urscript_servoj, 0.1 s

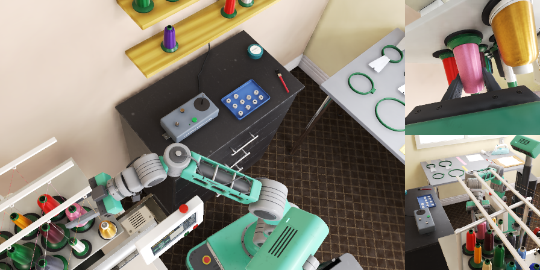R joints -41 2 15 66 -45 25 5, 371 565 403, 10 93 -34, -99 11 0, 45. Torso joints 479. Camera -5 453 1418, 36 -30 -89, -52 -85 8
servoj([-0.7198, 0.0308, 0.2600, 1.1540, -0.7791, 0.4420, 0.0905])
rq_move(151)
set_torso([0.479])

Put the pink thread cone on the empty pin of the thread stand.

servoj([-0.7200, 0.0294, 0.2612, 1.1562, -0.7785, 0.4416, 0.0890])
rq_move(123)
